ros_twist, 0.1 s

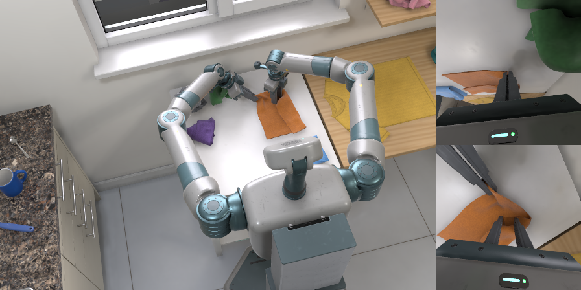R 709 -150 800, 4 -4 -100, 68 -73 5, 32. L 731 -54 808, -7 -62 -78, 100 0 -9, 3. Base. Camera -530 254 2536, 52 -5 -85, -22 -97 -8

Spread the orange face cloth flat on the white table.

right_twist: {linear: {x: 0.000, y: 0.000, z: 0.000}, angular: {x: 0.00, y: 0.00, z: 0.00}}
right_gripper: {position: 0.032}
left_twist: {linear: {x: 0.000, y: 0.000, z: 0.000}, angular: {x: 0.00, y: 0.00, z: 0.00}}
left_gripper: {position: 0.004}
cmd_vel: {linear: {x: 0.000, y: 0.000}, angular: {z: 0.00}}
